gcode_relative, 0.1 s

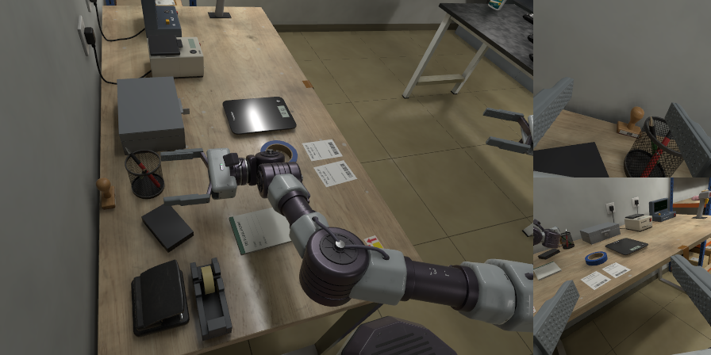R 483 -67 216, 58 81 -10, 82 -57 10, 104. L 516 768 148, 6 100 1, 99 -6 12, 104. Camera 48 768 701, 59 -29 -76, -29 -95 13

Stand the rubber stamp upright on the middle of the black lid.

T2 G91 G1 X5.5 Y0.1 Z5.9 A-0.6 B1.7 C-3.6 S104.0
